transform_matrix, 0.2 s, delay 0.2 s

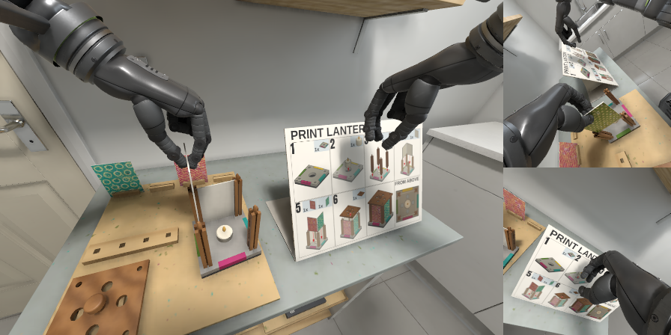R 439 -295 281, 0 0 -100, 100 0 0, 14, tips 15 32 125, 23 61 125, 6 61 125, -10 41 66, -22 39 60. L 445 36 254, 1 -6 -100, -17 98 -6, 0, tips 14 -41 124, 22 -53 125, 6 -52 126, -11 -43 56, -22 -42 51. Base. Head -10 21. Camera 214 -18 398, 80 -17 -58, -18 -98 4
right matrix: 0.001 1.000 -0.003 0.439 1.000 -0.001 0.000 -0.295 0.000 -0.003 -1.000 0.281; gripper: 0.014; thumb: 0.015 0.032 0.125; index: 0.023 0.061 0.125; middle: 0.006 0.061 0.125; ring: -0.010 0.041 0.066; little: -0.022 0.039 0.060
left matrix: -0.986 -0.169 0.007 0.445 -0.169 0.984 -0.056 0.036 0.002 -0.056 -0.998 0.254; gripper: 0.000; thumb: 0.014 -0.041 0.124; index: 0.022 -0.053 0.125; middle: 0.006 -0.052 0.126; ring: -0.011 -0.043 0.056; little: -0.022 -0.042 0.051
base: 0.000 0.000 0.000
head: -0.182 0.370

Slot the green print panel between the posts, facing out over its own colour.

right matrix: 0.001 1.000 -0.003 0.438 1.000 -0.001 0.001 -0.295 0.001 -0.003 -1.000 0.281; thumb: 0.015 0.033 0.125; little: -0.021 0.039 0.060
left matrix: -0.986 -0.169 0.007 0.444 -0.169 0.984 -0.059 0.036 0.003 -0.059 -0.998 0.246; thumb: 0.013 -0.057 0.118; index: 0.022 -0.047 0.122; middle: 0.006 -0.042 0.121
